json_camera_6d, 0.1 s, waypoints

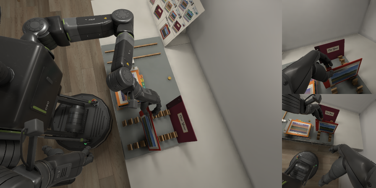R -221 170 439, -49 3 87, 85 25 47, 96, tips 15 -12 123, 23 106 124, 6 106 125, -10 40 66, -22 39 60. L 42 83 625, 4 74 67, -96 21 -17, 11, tips 15 -34 124, 23 -60 125, 6 -60 125, -10 -40 66, -21 -39 59. Base. Camera 1592, 9 -32 -94
{"right": {"position": [-0.221, 0.170, 0.439], "rotation": [0.206, -0.968, 0.143, 0.849, 0.250, 0.465], "gripper": 0.096, "thumb": [0.015, -0.012, 0.123], "index": [0.023, 0.106, 0.124], "middle": [0.006, 0.106, 0.125], "ring": [-0.010, 0.040, 0.066], "little": [-0.022, 0.039, 0.060]}, "left": {"position": [0.042, 0.083, 0.625], "rotation": [0.270, 0.640, -0.719, -0.962, 0.210, -0.175], "gripper": 0.011, "thumb": [0.015, -0.034, 0.124], "index": [0.023, -0.060, 0.125], "middle": [0.006, -0.060, 0.125], "ring": [-0.010, -0.040, 0.066], "little": [-0.021, -0.039, 0.059]}, "base": [0.000, 0.000, 0.000]}

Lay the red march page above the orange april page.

{"right": {"position": [-0.221, 0.170, 0.439], "rotation": [0.206, -0.968, 0.144, 0.849, 0.250, 0.465], "gripper": 0.096, "thumb": [0.015, -0.012, 0.123], "index": [0.023, 0.106, 0.124], "middle": [0.005, 0.106, 0.125], "ring": [-0.010, 0.040, 0.067], "little": [-0.021, 0.039, 0.061]}, "left": {"position": [0.038, 0.081, 0.627], "rotation": [0.297, 0.632, -0.716, -0.955, 0.192, -0.226], "gripper": 0.013, "thumb": [0.015, -0.033, 0.124], "index": [0.024, -0.061, 0.125], "middle": [0.007, -0.061, 0.126], "ring": [-0.010, -0.040, 0.067], "little": [-0.021, -0.039, 0.060]}, "base": [0.000, 0.000, 0.001]}
